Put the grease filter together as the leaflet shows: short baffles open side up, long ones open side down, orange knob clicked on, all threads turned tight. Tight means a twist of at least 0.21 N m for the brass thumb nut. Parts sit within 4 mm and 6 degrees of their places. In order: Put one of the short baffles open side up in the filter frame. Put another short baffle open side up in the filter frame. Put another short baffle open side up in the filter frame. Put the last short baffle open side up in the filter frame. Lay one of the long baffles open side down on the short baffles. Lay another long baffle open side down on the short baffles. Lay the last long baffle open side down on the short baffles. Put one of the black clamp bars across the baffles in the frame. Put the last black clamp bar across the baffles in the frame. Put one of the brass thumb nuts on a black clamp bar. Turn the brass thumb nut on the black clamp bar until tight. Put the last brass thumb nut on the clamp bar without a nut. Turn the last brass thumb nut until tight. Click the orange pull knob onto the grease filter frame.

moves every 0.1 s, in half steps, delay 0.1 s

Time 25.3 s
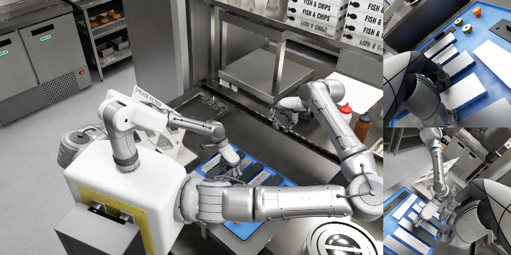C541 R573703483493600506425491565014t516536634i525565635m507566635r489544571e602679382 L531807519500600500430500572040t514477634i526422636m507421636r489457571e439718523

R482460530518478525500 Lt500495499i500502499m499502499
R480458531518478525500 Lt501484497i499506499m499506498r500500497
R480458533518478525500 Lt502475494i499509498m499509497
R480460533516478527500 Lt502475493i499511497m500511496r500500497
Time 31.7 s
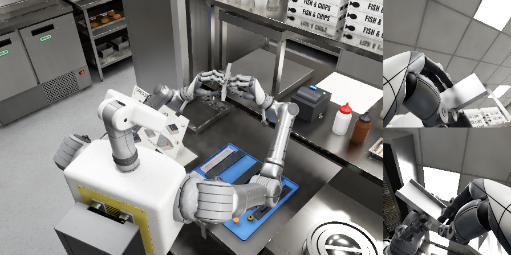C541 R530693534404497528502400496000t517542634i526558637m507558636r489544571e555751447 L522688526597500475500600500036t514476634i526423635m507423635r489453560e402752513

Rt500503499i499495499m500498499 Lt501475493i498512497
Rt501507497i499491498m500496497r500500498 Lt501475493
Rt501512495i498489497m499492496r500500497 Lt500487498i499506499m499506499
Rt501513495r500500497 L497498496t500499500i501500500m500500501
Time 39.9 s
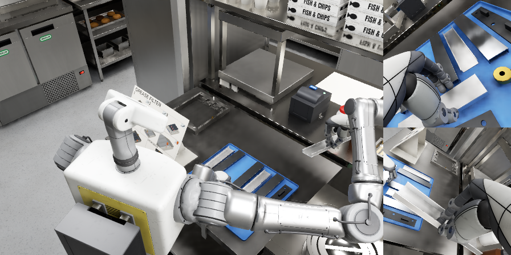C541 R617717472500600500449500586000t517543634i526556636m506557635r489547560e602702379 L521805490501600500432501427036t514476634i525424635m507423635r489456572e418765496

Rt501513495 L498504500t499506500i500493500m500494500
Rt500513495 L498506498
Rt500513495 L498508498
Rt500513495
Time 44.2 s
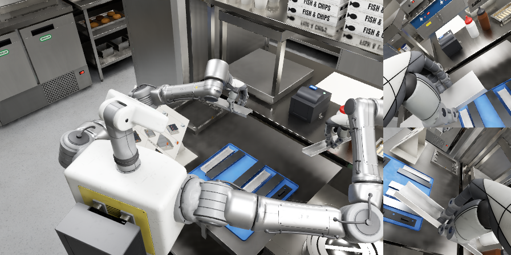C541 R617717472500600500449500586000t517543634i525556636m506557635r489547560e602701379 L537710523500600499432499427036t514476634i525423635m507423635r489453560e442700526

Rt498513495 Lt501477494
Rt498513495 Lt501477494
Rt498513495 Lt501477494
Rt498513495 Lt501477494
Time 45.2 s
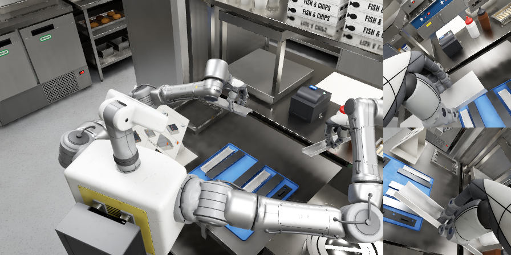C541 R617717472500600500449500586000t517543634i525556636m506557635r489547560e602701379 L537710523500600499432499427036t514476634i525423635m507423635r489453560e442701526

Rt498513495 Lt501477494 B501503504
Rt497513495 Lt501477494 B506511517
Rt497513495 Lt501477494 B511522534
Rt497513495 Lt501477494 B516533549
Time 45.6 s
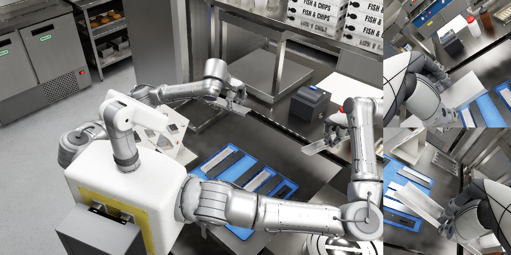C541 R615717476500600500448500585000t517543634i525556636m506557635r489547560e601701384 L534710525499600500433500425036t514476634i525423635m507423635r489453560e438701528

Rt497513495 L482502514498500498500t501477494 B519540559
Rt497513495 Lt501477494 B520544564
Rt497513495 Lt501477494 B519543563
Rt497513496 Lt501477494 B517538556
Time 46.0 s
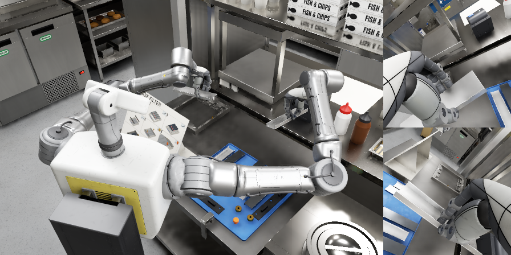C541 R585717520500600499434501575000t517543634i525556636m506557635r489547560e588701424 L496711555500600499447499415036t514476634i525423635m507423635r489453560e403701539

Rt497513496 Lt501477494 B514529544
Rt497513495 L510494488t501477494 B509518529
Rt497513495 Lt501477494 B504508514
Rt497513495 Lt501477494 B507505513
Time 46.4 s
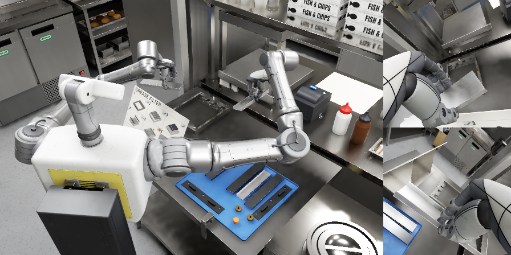C541 R557716547501600499424501565000t517543634i525556636m506557635r489547560e574701453 L464710570501600499459499409036t514476634i525423635m507423635r489453560e376701542

Rt497513495 Lt501477494 B516510526
Rt497513495 Lt501477494 B526518542
Rt496513495 Lt501477494 B533524555
Rt496513495m500495497 Lt501477494 B537528563
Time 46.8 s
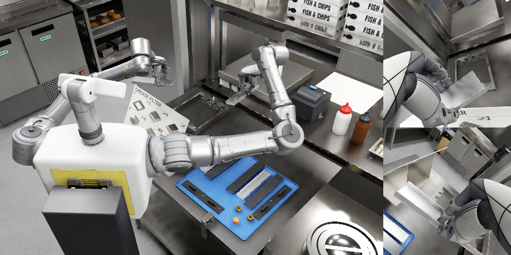C541 R547717562499600501420499560000t517543634i525556636m506557635r489547560e566702473 L453709577499600500466500406036t514476634i525423635m507423635r489453560e362701545

Rt496513495 Lt501477494 B538528565
Rt496513495 Lt501477494 B536526560
Rt496512496 Lt501477494 B529521550
Rt496512496 Lt500477494 B521515536
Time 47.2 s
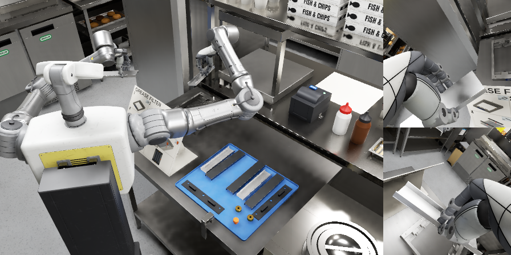C541 R502717604501600499410501543000t517543634i525556636m507557635r489547560e543701516 L406711601501600499485499401036t514476634i525423635m507423635r489453560e328701549

Rt496512496 Lt500477494 B511508520
Rt496513495m500495498 Lt500477494
Rt496513495 Lt500477494
Rt496513495 Lt500477494
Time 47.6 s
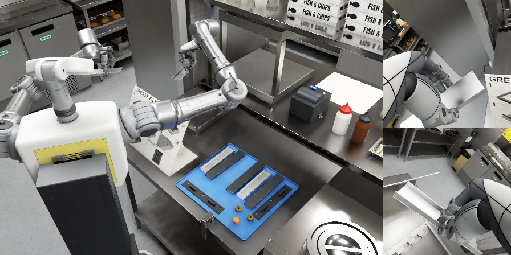C541 R486717614501600500407501537000t517543634i525556636m507557635r489547560e533701530 L392710605501600499491499400036t514476634i525423635m507423635r489453560e316701549

Rt496512495 Lt500477494
Rt496512495 Lt500477494
Rt496512495 Lt500477494
Rt496512496 Lt500477494
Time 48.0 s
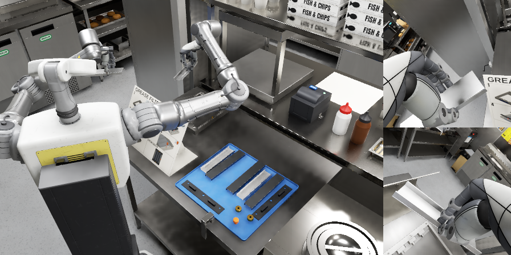C541 R487717614500600500407500537000t517543634i525556636m507557635r489547560e532701531 L393710604500600499491499400036t514476634i525423635m507423635r489453560e316701549

Rt496512496 Lt500477494
Rt496512496 Lt500477494
Rt496513495 Lt500477494
Rt496513495e502478502 Lt500477494m500512495
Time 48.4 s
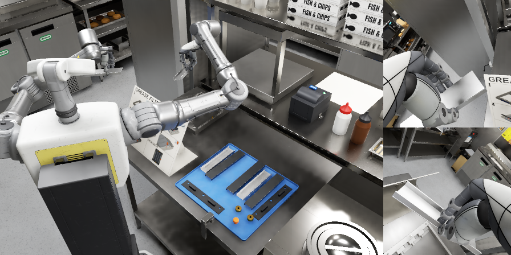C541 R487717614500600500407500537000t517543634i525556636m507557635r489547560e533701531 L392710604500600499491499400036t514476634i525423635m507423635r489453560e316701549

Rt496513495e512446489 Lt500477494
Rt496512495e515428483 Lt500477494
Rt496512496e509426486 Lt500477494i499511497m499512496
Rt496512496e504428489 Lt500477494
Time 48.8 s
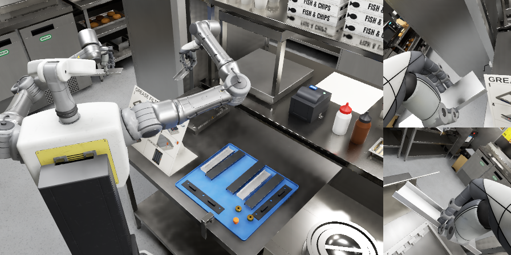C541 R487717614501600499407501537000t517543634i525556636m507557635r489547560e535691528 L392710605500600499491499400036t514476634i525423635m507423635r489453560e316701549

Rt496512496e499438494 Lt500477494
Rt496513495e497448495 Lt500477494
Rt496513495e494454501 Lt500477494
Rt496513495i499492497e494462499 Lt500477494
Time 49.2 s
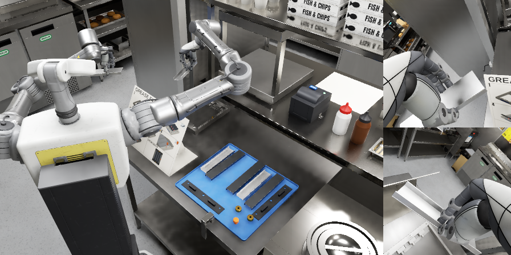C541 R487717614501600500407501537000t517543634i525556636m507557635r489547560e536677524 L392710604500600499491499400036t514476634i525423635m507423635r489453560e316701549

Rt495512495m499494497e492466502 Lt500477494
Rt495512495e493474504 Lt500477494
R497496496t496512495i497493497e491474506 Lt500477494
Rt496513496e493484506 Lt500477494
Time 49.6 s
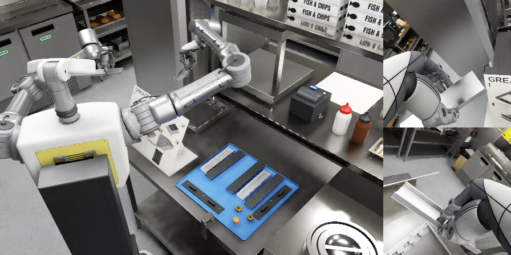C541 R487717614500600500407500537000t517543634i527556636m507557635r489547560e535668523 L392710604500600499491499400036t514476634i525423635m507423635r489453560e316701549

Rt496513496 Lt500477494
Rt496513495 Lt500477494
Rt496513495 Lt500477494
Rt495512495 Lt500477494
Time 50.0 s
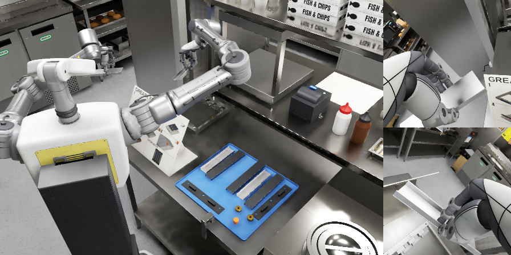C541 R487717614500600500407500537000t517543634i526556636m507557635r489547560e534665523 L392710604500600499491499400036t514476634i525423635m507423635r489453560e316701549

R495498497t495512496 Lt500477494
R470502504505508503500t495512496 Lt500477494
R443512512508516507500t495512496 Lt500477494
R438538525510522508500t495513495 Lt500477494
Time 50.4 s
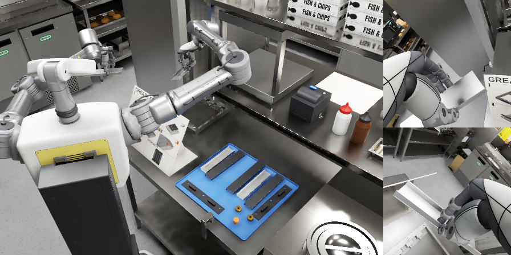C541 R483718615499600502409498541000t517543634i526556636m507557635r489547560e534666523 L392710604500600499491499400036t514476634i525423635m507423635r489453560e316701549

R449566537512522508500t495513495 Lt499477494
R473586545511518506500t495513495 Lt499477494
R497596546509512504500t495512495 Lt499477494
R513598544507508505500t495512495e486546540 Lt499477494
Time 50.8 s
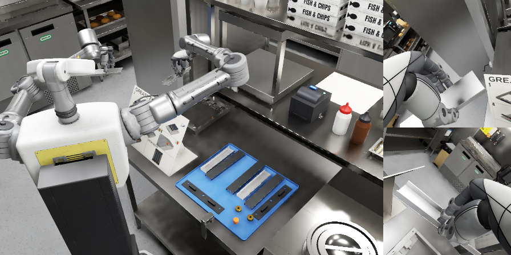C541 R474733624495599509415491552000t517543634i526556636m507557635r489547560e533671527 L392710604500600499491499400036t514476634i525423635m507423635r489453560e316701549

R519598543505508503500t495512496 Lt499477494
R519598543506508501500t495512496 Lt499477494
R517598543506506501500t495512496 Lt499477494
R519598543504506501500t495513495 Lt499477494
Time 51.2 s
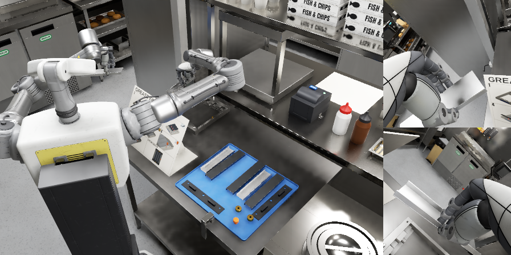C541 R479755635493599512418487556000t517543634i526556636m507557635r489547560e530681535 L392710604500600499491499400036t514476634i525423635m507423635r489453560e316701549

R519598543504508501500t495513496 Lt499477494
R519598543506508501500t495512496e465574538 Lt499477494
R519598543508508500500t495512496e459578539 Lt499477494
R516592539509512502500t495512495e458578533 Lt499477494
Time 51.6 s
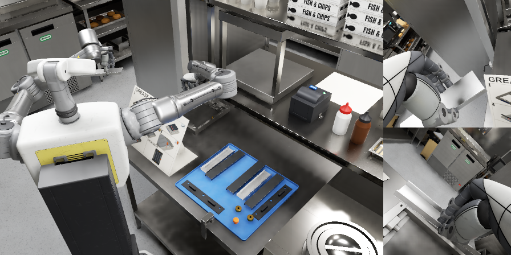C541 R483776645492598515421484560000t517543634i526556636m507557635r489547560e525696543 L392710604500600499491499400036t514476634i525423635m507423635r489453560e316701549

R511582534509514502500t495512495 Lt499477494
R506560527511514502500t495512496 Lt499477494
R502540518511514502500t495512496 Lt499477494
R500520508506510501500t495512496 Lt499477494
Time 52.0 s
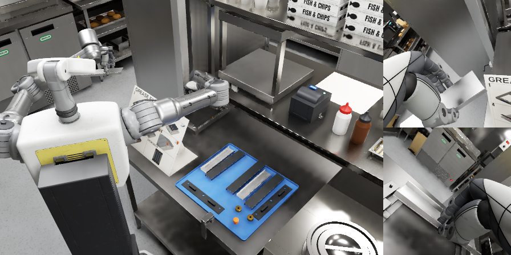C541 R485792653491597522428479566000t517543634i526556636m507557635r489547560e518710547 L392710604500600499491499400036t514476634i525423635m507423635r489453560e316701549

Rt495513495 Lt499477494
Rt495513495 Lt499477494
Rt495513496 Lt499477494
Rt495512496 Lt499477494
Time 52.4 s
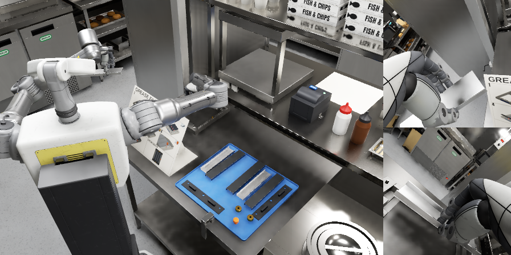C541 R485794654492597524430478568000t517543634i526556636m507557635r489547560e517713548 L392710604500600499491499400036t514476634i525423635m507423635r489453560e316701549

R499496496502500500500t495512496 Lt499477494
R500500498t495512495 Lt499477494
R498510498t495513495i499493498 Lt499477494
R497520496500498500500t495512495 Lt499477494
R497524496t495512495 Lt499477494
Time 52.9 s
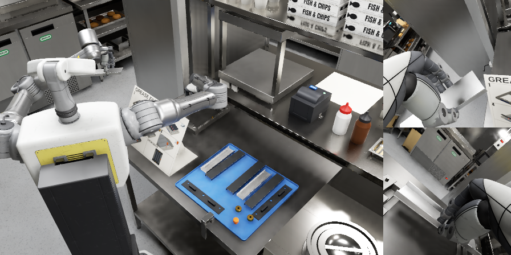C541 R485796654492597524430477567000t517543634i526557636m507557635r489547560e516714548 L392710604500600499491499400036t514476634i525423635m507423635r489453560e316701549

R497520496t495512495 Lt499477494
R497518496t495513495 Lt499477494
R499516496t495513496 Lt499477494
R499516496t495513496 Lt498477494
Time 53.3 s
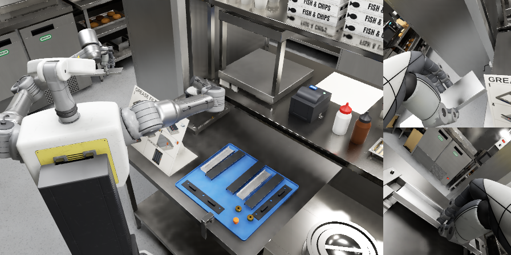C541 R485802654491597524429477567000t517543634i527556636m507557635r489547560e513719548 L392710604500600499491499400036t514476634i525423635m507423635r489453560e316701549

R497516496t495513495 Lt498477494
R499516496t495512495 Lt498477494
R497520496t495512495 Lt498477494
Rt495511496 Lt498477494
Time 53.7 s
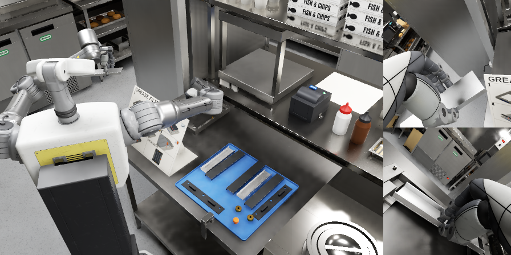C541 R485804654491597525429477567000t517544633i527556636m507557635r489547560e512722549 L392710604500600499491499400036t514476634i525423635m507423635r489453560e316701549

Rt501512496i497492496 Lt498477494
Rt501512496 Lt498477494
Rt501512496 Lt498477494
R499504496t501512496 Lt498477494
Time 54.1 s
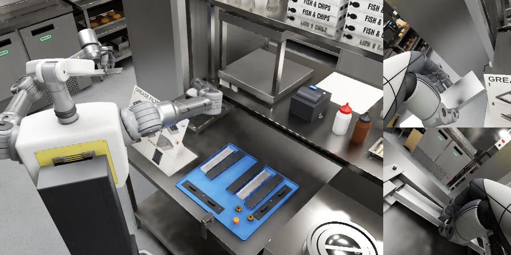C541 R485804654491597524429476567000t518544633i526557636m507558635r489547560e511722549 L392710604500600499491499400036t514476634i525423635m507423635r489453560e317701549

R499484496t501512496e505484503 Lt498477494
R499466496498500500500t501512496m499492496e511472504 Lt498477494
R499452496t501512496e511468504 Lt498477494
R498458492t501512496 Lt498477494
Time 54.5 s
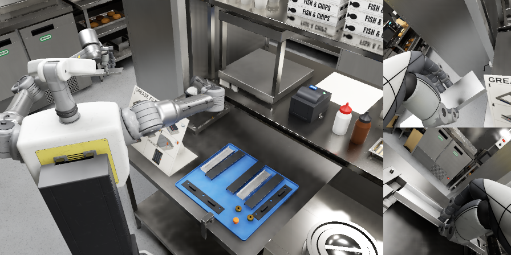C541 R485801655491597523430477567000t518544633i526557636m507558636r489547560e513719549 L393710605500600499491499400036t514476634i525423635m506423635r489453560e316701549

R496474493t501512496m500493496 Lt498477494
Rt501512496 Lt498477494
R500496498498500500500t501512496 Lt498477494
Rt501512496 Lt498477494
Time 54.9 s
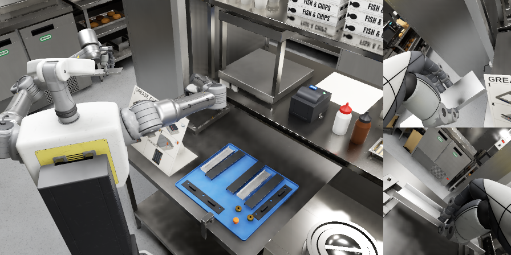C541 R485796654491597523429477567000t518544634i526557636m507558635r489547560e515715548 L392710604500600499491499400036t514476634i525423635m507423635r489453560e316701549

Rt501512496 Lt498477494i500511498
R497502496501500504500t501512496 Lt498477494
R501516494502504512500t501512496 Lt498477494
R502526491503504514500t501512496 Lt498477494
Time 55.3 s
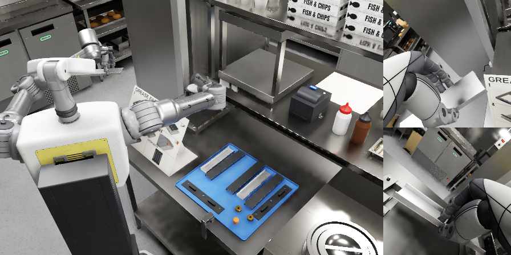C541 R485797654489597523430476567000t517544634i526557636m507558635r489547560e515716548 L392710604500600499491499400036t514476634i526424635m507423635r489453560e316701549

R501524494502502508500t501512496 Lt498477494
R497520496t501512496 Lt498477494
R497516496t501512496 Lt498477494
R497514496t501513496 Lt498477494
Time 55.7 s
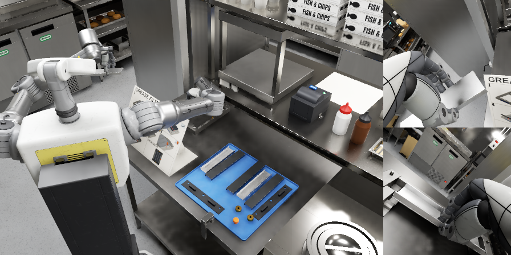C541 R485804654484596524433472568000t517544634i526557636m507558635r489547560e512723547 L392710604500600499491499400036t514476634i527424635m507423635r489453560e316701549

R499514496t501513495 Lt498477494
R499512496t501513495 Lt498477494
Rt501512495 Lt498477494
Lt498477494
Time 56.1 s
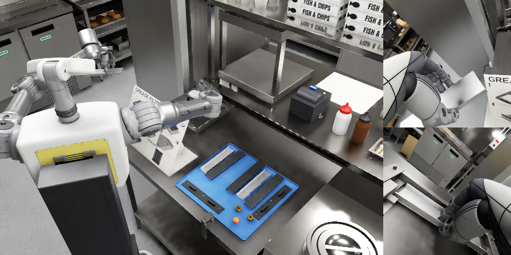C541 R485807654484596524433472568000t518544634i526557636m507558635r489547560e510726548 L392710604500600499491499400036t514476634i527424635m507423635r489453560e316701549

Lt498477494i498511498
Lt498477494
R499490496 Lt498477494
R499474496 Lt498477494
R497458496 Lt498477494
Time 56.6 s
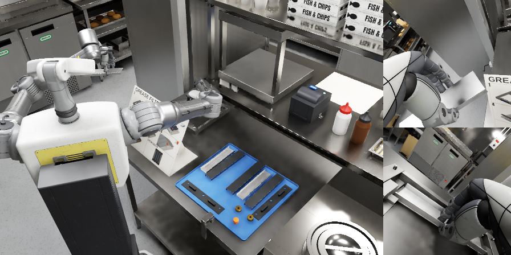C541 R485806654484596524433472568000t518544633i526557636m507558635r489547560e510726548 L392710604500600499491499400036t514476634i526424635m507423635r489453560e316701549

R497450496 Lt498477494
R499454496500502500500e513470503 Lt498477494
R497460496e509472504 Lt498477494
R497470496e503484504 Lt498477494
